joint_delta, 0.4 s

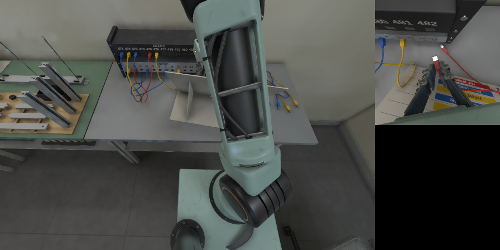R joints -35 34 -36 102 35 41 -38, 576 86 877, 21 7 -97, 32 -95 0, 13. Torso joints 288. Base. Camera -14 137 1406, 49 1 -87, 3 -100 0

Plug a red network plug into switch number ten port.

R435561479439506504666487
